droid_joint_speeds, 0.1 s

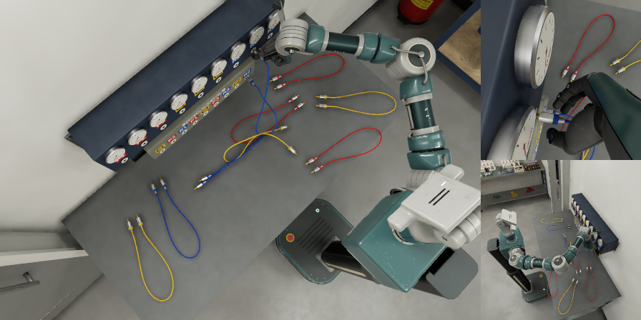R joints 108 34 -100 75 -90 84 -27, 692 -142 330, 47 50 -73, -12 -78 -61, 29, tips 15 24 124, 23 67 126, 7 68 126, -10 41 62, -22 40 55. Torso joints 768. Base. Camera 320 308 1322, 16 -15 -97, -69 -73 0

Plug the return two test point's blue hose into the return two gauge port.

[0.11, 0.16, -0.28, 0.99, -1.14, -0.23, 1.64, 0.72, 0.000, 0.000, 0.000, 0.000, 0.000, 0.000, 0.000, 0.000, 0.000, 0.010, -0.008, 0.011, 0.000, 0.000, 0.000, 0.000, 0.000, 0.000, -0.01]
